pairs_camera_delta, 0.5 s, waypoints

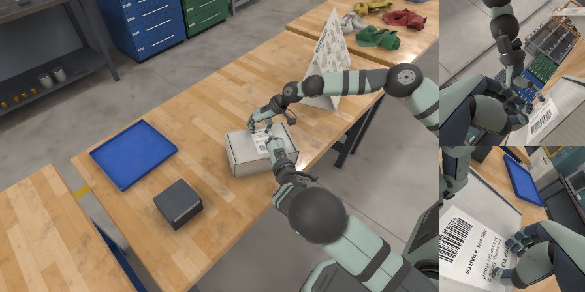R 153 -58 979, 6 64 77, -99 -5 12, 36, tips 11 15 104, 18 64 105, 3 63 105, -11 64 102. L 182 3 876, -8 -8 99, 19 98 9, 14, tips 13 -26 105, 20 -53 106, 5 -53 106, -9 -34 56. Base. Camera 814, -7 -64 -76

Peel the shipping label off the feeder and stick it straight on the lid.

R: position x=+3 y=+5 z=+10 rotation rx=-0.1 ry=+1.0 rz=-0.5 grip=+3 thumb thumb_x=+1 thumb_y=+0 thumb_z=+1 index index_x=+0 index_y=+1 index_z=+1 middle middle_x=-1 middle_y=+5 middle_z=+2 ring ring_x=+0 ring_y=+0 ring_z=+0 | L: position x=-1 y=-2 z=+3 rotation rx=-0.1 ry=+0.0 rz=+0.0 grip=+1 thumb thumb_x=+0 thumb_y=+0 thumb_z=+0 index index_x=+0 index_y=+0 index_z=+0 middle middle_x=+0 middle_y=+0 middle_z=+0 ring ring_x=+0 ring_y=+0 ring_z=+0 | base forward=+0 left=+0 turn_left=+0.0
